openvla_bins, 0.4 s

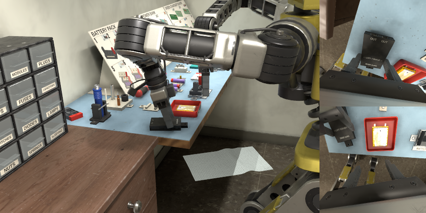R 154 -60 1161, 5 93 37, 7 -37 92, 71. L 33 42 1125, 32 89 34, 7 -38 92, 64. Base. Camera 488, -5 -93 -37

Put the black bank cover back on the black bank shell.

128 128 128 128 128 128 164 128 136 131 128 128 128 125 128 128 128
